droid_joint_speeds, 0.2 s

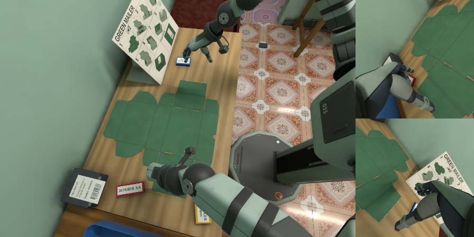R joints 135 35 53 100 58 -6 -29, 554 -196 985, -9 -1 -100, 100 4 -9, 81, tips 13 -10 103, 18 89 104, 3 90 105, -11 90 102. L joints 129 31 34 89 37 -10 -35, 597 245 907, -12 1 -99, -99 7 12, 61, tips 13 11 103, 13 -89 104, 5 -37 63, -9 -34 56. Torso joints 657. Base. Camera 493 282 1510, 15 -37 -92, -97 -21 -7

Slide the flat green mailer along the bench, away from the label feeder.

[-0.57, -0.32, -0.01, -0.47, -0.27, 0.13, -0.10, 0.00, 0.000, 0.000, 0.000, 0.000, 0.000, 0.000, 0.000, 0.000, 0.000, 0.000, 0.000, 0.000, -0.56, -0.16, -0.09, -0.53, -0.29, -0.05, -0.15, 0.25, 0.000, 0.000, 0.000, 0.000, 0.000, 0.000, 0.000, 0.000, 0.000, 0.000, 0.000, 0.000, -0.001, 0.000, 0.000, 0.00]
